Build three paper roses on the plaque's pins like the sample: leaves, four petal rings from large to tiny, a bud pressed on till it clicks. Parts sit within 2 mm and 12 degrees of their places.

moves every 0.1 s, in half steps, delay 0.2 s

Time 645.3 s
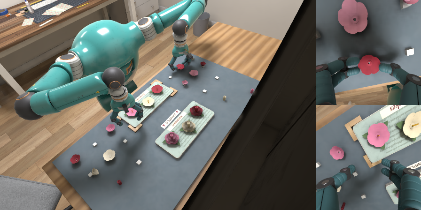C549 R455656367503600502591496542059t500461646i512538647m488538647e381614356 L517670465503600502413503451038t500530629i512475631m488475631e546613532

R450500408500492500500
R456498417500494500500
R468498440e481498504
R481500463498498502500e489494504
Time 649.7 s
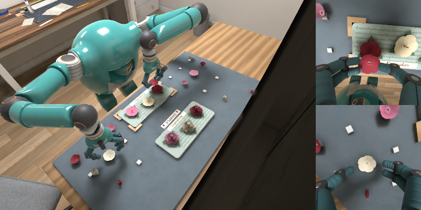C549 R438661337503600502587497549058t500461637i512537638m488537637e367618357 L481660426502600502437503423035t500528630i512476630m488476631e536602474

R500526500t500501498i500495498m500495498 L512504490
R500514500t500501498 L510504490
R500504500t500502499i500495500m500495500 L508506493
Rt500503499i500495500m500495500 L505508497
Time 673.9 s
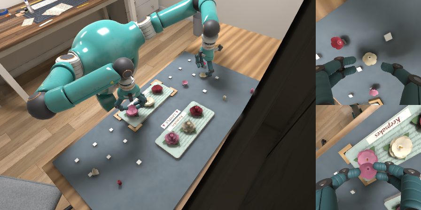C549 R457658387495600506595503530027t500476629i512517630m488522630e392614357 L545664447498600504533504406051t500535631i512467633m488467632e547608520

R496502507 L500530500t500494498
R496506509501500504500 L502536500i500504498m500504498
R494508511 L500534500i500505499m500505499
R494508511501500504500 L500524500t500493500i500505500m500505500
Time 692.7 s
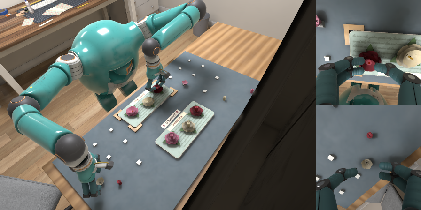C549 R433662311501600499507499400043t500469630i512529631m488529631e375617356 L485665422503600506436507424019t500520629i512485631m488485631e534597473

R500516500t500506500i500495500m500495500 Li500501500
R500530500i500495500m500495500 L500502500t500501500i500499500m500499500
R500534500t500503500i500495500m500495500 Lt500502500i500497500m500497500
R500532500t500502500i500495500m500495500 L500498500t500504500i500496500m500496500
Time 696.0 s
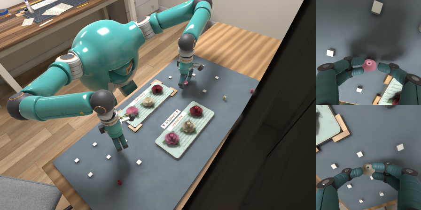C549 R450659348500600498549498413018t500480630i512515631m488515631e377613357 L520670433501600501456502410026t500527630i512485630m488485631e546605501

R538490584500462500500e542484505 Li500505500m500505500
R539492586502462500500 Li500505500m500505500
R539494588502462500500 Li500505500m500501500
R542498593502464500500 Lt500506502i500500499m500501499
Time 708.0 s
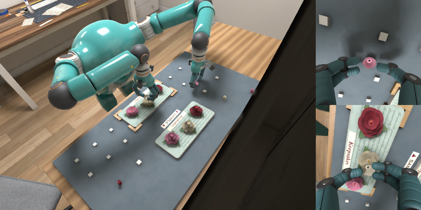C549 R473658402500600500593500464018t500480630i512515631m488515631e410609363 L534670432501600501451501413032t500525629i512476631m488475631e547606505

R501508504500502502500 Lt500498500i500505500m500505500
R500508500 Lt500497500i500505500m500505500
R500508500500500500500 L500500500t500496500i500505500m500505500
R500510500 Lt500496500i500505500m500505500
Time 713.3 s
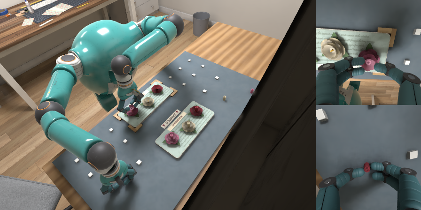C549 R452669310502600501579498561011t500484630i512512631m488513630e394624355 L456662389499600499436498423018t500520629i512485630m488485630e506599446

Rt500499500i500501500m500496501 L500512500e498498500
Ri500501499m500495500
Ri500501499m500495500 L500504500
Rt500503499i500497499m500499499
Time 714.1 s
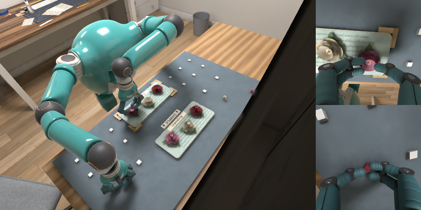C549 R452669310502600501579498561005t500486630i512510631m488507630e394624355 L456664389499600498436498423018t500520629i512485630m488485630e506599446

R500492500 L500502500t500499500
R503482505 Lt500501500i500499500m500499500
R508470522 Lt500503500i500497500m500497500
R514464542 L502498500t500504500i500496500m500496500
R519470563 L502488500t500504500i500493500m500493500
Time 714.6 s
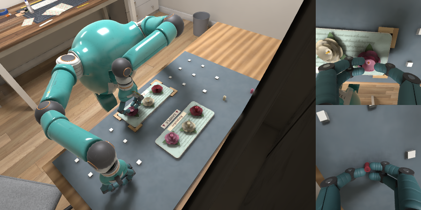C549 R452668310502600501579498561005t500486630i512510631m488507630e394623355 L456665389499600498436498423018t500520629i512485630m488485630e506599446

R526480579 L508476502t500502500
R527488587 L529468506
R528490590e496488501 L557468510
R529490588 L583478513
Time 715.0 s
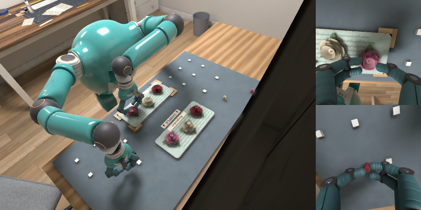C549 R457662323502600501579498561005t500486630i512510631m488507630e391621355 L457662389499600498436498423028t500524629i512479631m488479630e507598446

R529490588 L597490516
R529490588 L603498516
R527490587500498500500 L605500516502500498500
R526490589 L605500518e546504544
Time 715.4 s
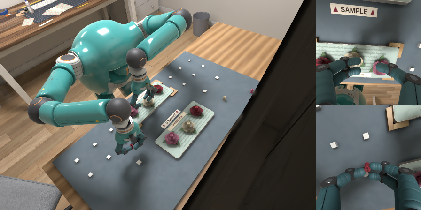C549 R463659342501600501579498561005t500486630i512510631m488507630e391619355 L473657392499600498436498423030t500524629i512477631m488477630e517598454

R528490590 L603498517
R529490588e533486509 L603498516
R529490588e534482511 L605500516500500498500
R529490588 L603500517
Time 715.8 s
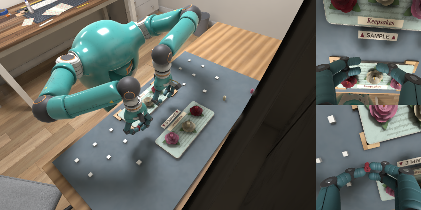C549 R468657361501600500579499562005t500486630i512510631m488507630e396618356 L496657395499600499436499423030t500524629i512477631m488477630e528599464

R528494590 L603502517502500498500
R528494590 L605502516
R527496587 L603502516500500498500
R529498588 L603506517500500498500
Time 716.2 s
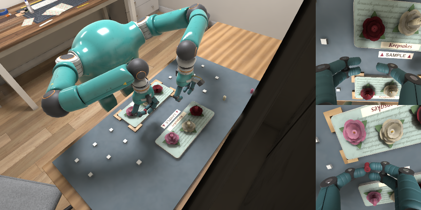C549 R475655381501600501578499562005t500486630i512510631m488507630e405614359 L518657399500600500436500423030t500524629i512477631m488477630e535602472

R528500590500500498500e553486528 L603508517
R528500590e553482531 L603514516500500498500
R527500585 L599518515
R523506576 L591522515
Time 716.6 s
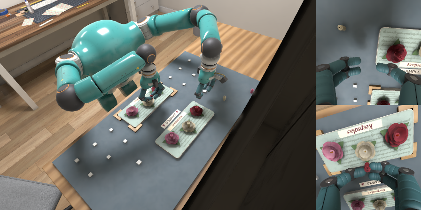C549 R481655400501600501579499562005t500486630i512510631m488507630e416612364 L541658403500600501436500423030t500524629i512477631m488477630e540606477

R519510563 L579522513500500498500
R513510544 L549522508
R507508526 L522522503
R502504511 L506514499
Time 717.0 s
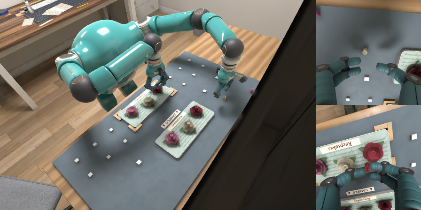C549 R486656417501600500579499562005t500486630i512510631m488507630e427611371 L561662406500600501436501423030t500524629i512477631m488477630e541611477

hold
hold
hold
R500500502 L498510500t500494500i500504500m500504500
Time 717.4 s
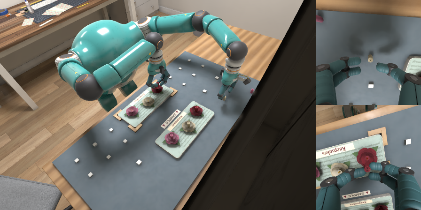C549 R487657420501600501579499562005t500486630i512510631m488507630e430611373 L564665406501600501436502423030t500524629i512477631m488477630e542612477

R497502504 L498522500t500493500i500505500m500505500
R497504505 L498528500i500505500e502504500
R497506505 L498526500i500505500m500505500
R497508505 L498516500t500498500i500505500m500505500
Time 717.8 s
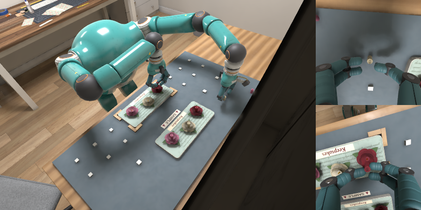C549 R486658421501600501579499562005t500486630i512510631m488507630e430611373 L563669406501600501436502423022t500519630i512481631m488481631e542613477

R497508504 Lt500498500i500505500m500505500
R498508502 L500502500t500497500i500505500m500505500
R498508500 Lt500497500i500505500m500505500
R500510500 Lt500496500i500505500m500505500
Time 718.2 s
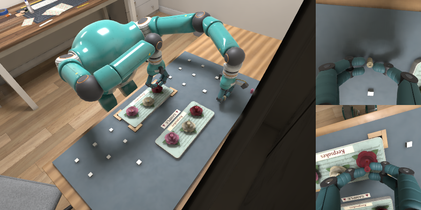C549 R486659422501600501579499562005t500486630i512510631m488507630e430612372 L563671406501600501436502423014t500517630i512486631m488486631e543614477

R500510500 Lt500496500i500505500m500505500
R500508502 Lt500501500i500500499m500505500
R500506500 Li500500499m500505500
Lt500498499i500502499m500500499
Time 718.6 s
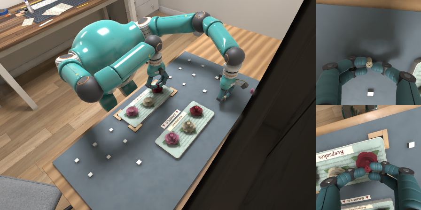C549 R486661422501600501579499562005t500486630i512510631m488507630e430613372 L563672406501600501436502423006t500514630i512490631m488491631e543614477

hold
Lt500497499
Li500503499m500499500
hold
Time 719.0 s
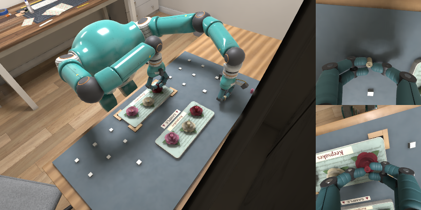C549 R486662422501600501579499562005t500486630i512510631m488507630e430613372 L563672406501600501436502423005t500514630i512489631m488493630e543614477

hold
Rt500501500i500498499
Rt500499500i500499500
Rt500498500i500502500m500502500
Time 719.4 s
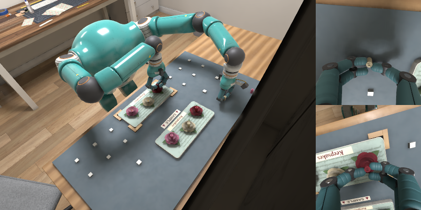C549 R486662422501600501579499562005t500486630i512510631m488507630e430613372 L563672406501600501436502423006t500514630i512490631m488492630e543614477

Rt500497500i500503500m500503500
Rt500496500i500505500m500505500
Rt500493499i500508499m500510500
Rt500496499
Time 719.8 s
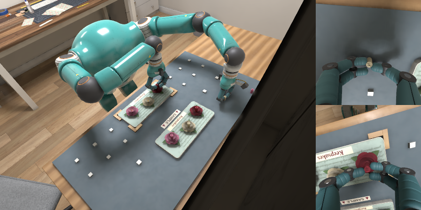C549 R486662422501600501579499562010t500484630i512512631m488509630e430613372 L563672406501600501436502423006t500514630i512490631m488492630e543614477

hold
Ri500502500
Rt500501500
hold
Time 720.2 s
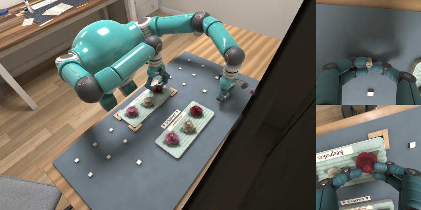C549 R486662422501600501579499562022t500479629i512519630m488518630e430613372 L563672406501600501436502423006t500514630i512490631m488492630e543614477

hold
R500494500
R500486500
R500478500
R500476500
R500482500
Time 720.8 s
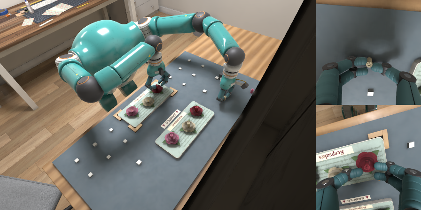C549 R486660422501600501579499562022t500480629i512519630m488518630e430613372 L563672406501600501436502423006t500514630i512490631m488492630e543614477

R500492500
R500498500
hold
hold
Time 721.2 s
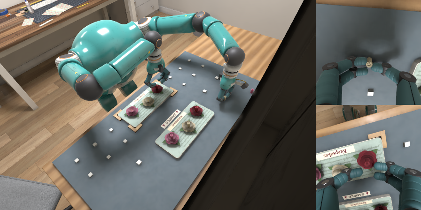C549 R486657422501600501579499562022t500480629i512519630m488518630e430611373 L563672406501600501436502423006t500514630i512490631m488492630e543614477

R503500507
R508500512
R509504514
R507508514e507494508
R504512509e507500506
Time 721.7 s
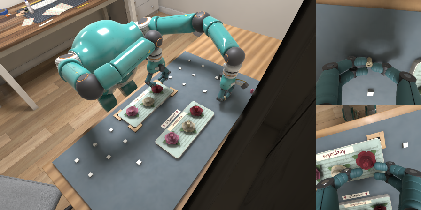C549 R486656423501600501579499562022t500480629i512519630m488518630e431611374 L563672406501600501436502423006t500514630i512490631m488492630e543614477

R503514507e504506501
R502516502
R500514500
R500512500
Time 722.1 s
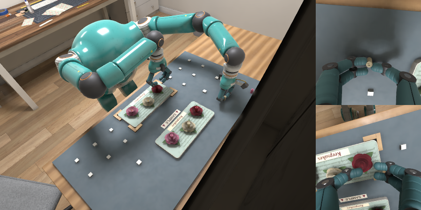C549 R487659425501600501579499562022t500480629i512519630m488518630e432611375 L563672406501600501436502423006t500514630i512490631m488492630e543614477

R500512500
R500514500
R500514500t500499502
Rt500498503
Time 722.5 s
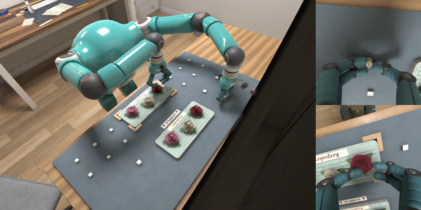C549 R487661425501600501579499562021t500481628i512519630m488518630e433612375 L563671406501600501436502423005t500514630i512490631m488492630e543614477

Rt500498504
Rt500497505
hold
Rt500492505i500505500m500506500 L500498500
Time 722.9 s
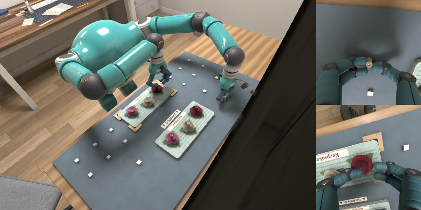C549 R487661425501600500579499562020t500481627i512519630m488518630e433612375 L563672406501600501436502423005t500514630i512490631m488492630e543614477

R500502500t500486505i500509500m500510500 L500490500
R496488497t500484505 L494480499
R482472478t500484505 L474468499
R464460456t500492501 L451460500
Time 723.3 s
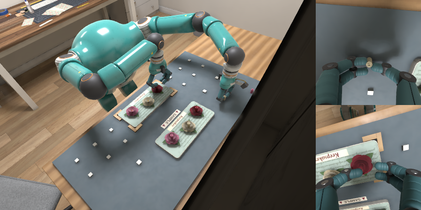C549 R488661425501600501579499562027t500478628i512523630m488522630e433612375 L563671406501600501436502423005t500514630i512490631m488492630e543613477

R448466438t500502498 L427466499
R438478426t500506497e418494452 L410476500
R435484419t500506498e413498455 L404482498
R433486419e412502461 L402484498
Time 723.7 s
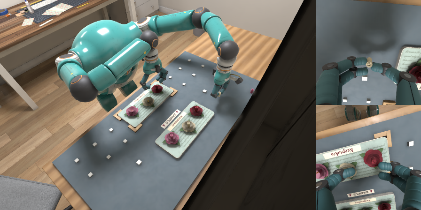C549 R481654417501600501579498562046t500465632i512528630m488528630e424610369 L553664406501600501436501423006t500514630i512490631m488492630e542609479

R433488419500500502500e411504467 L402488498
R433486421 L402490498
R433486421 L402492498
R433486419500500502500 L402492498
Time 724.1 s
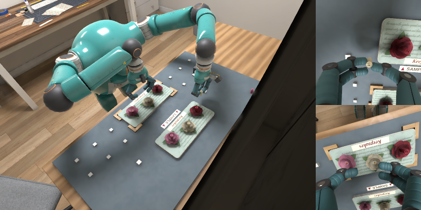C549 R466651399502600501579498562041t500470630i512528630m488528630e404610360 L532660406502600501436502423005t500514630i512490631m488492630e540604479

R433488419 L402492500e477478475
R435488421500500502500 L402492500e473476472
R435488421 L402492498e470480467
R433488419 L402494498e467484462
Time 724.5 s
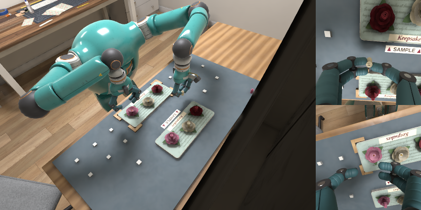C549 R452648382501600501579499562041t500470630i512528630m488528630e384612357 L511658405502600501436502423005t500514630i512490631m488492630e536601475

R433486419 L402498500e465486462
R435486421 L402498498e461484461
R439488428 L413504498
R446490436498500502500 L427508499
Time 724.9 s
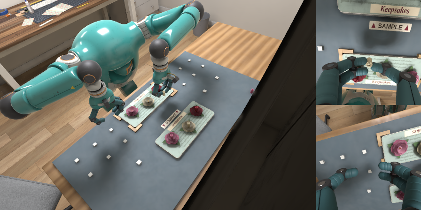C549 R437645365501600501578499562041t500471630i512528630m488528630e367613358 L490657405502600501436502423005t500514630i512490631m488492630e529597468

R461494453 L449508500502500502500
R477496473500500502500 L469506500
R490498488 L488504499
hold
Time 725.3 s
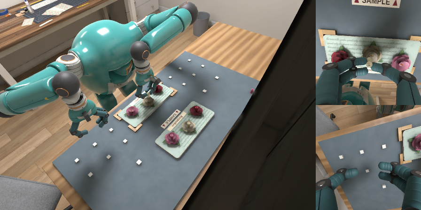C549 R426643351501600500578499562041t500471630i512528630m488528630e357614361 L473658405501600501436502423005t500514630i512490631m488492630e522595460

hold
hold
L502502498
hold
L505506497
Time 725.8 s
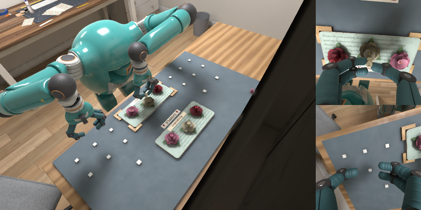C549 R424643350500600500578500562041t500471630i512528630m488528630e357614361 L472659405501600501436502423005t500514630i512490631m488492630e521595460

L507508495
L505508495
L503508496
L502510498
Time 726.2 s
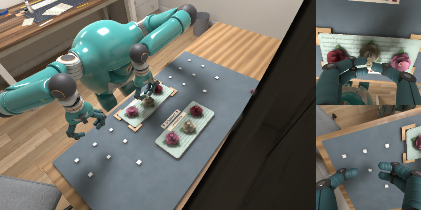C549 R424643350500600500578500562041t500471630i512528630m488528630e357614361 L473660404501600501436502423005t500514630i512490631m488492630e522596459

L502510498
L500508500
L500508500
L500508500
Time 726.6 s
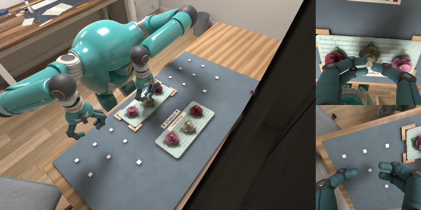C549 R424643350500600500578500562041t500471630i512528630m488528630e357614361 L473662404501600501436502423005t500514630i512490631m488492630e522597459

L500508500
hold
L500502500
hold
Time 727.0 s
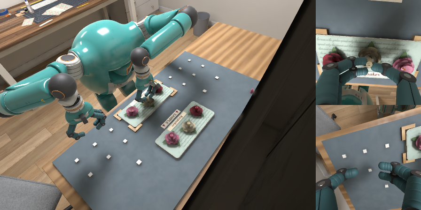C549 R424643350500600500578500562041t500471630i512528630m488528630e357614361 L473664404501600501436502423005t500514630i512490631m488492630e522598459

hold
Lt500499500i500502499
Lt500501500i500501500
Lt500502500i500498500m500498500
Lt500503500i500497500m500497500
Lt500504500i500495500m500495500
